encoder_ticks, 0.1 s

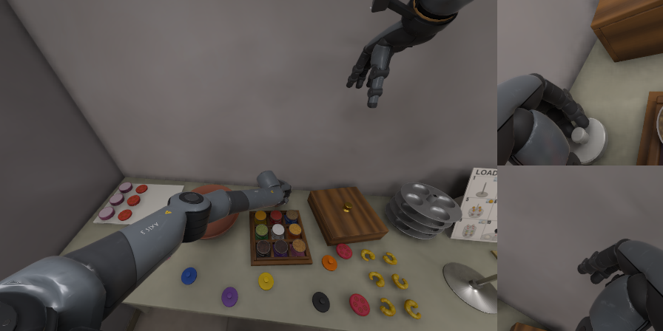R joints 85 70 -40 89 -103 96 -145, 577 -187 578, 0 0 -100, 100 0 0, 96, tips 17 -13 122, 29 106 123, 6 107 125, -18 107 121. L joints 62 6 -85 40 58 -27 27, 678 -70 26, 0 0 -100, -81 58 0, 43, tips 17 -16 124, 26 -75 125, 6 -75 124, -13 -40 67. Torso joints 813. Base. Camera 133 11 724, 73 10 -67, 14 -99 0
3011,2844,1594,3061,879,3139,397,96,17,-13,122,29,106,123,6,107,125,-18,107,121,2753,2120,1078,2505,2709,1740,2351,43,17,-16,124,26,-75,125,6,-75,124,-13,-40,67,813,0,0,2048

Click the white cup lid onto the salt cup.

3011,2844,1594,3061,879,3139,397,96,17,-13,122,29,106,124,6,107,125,-18,107,121,2754,2120,1078,2505,2709,1740,2351,35,17,-20,124,26,-70,125,6,-70,124,-13,-40,66,813,0,0,2048
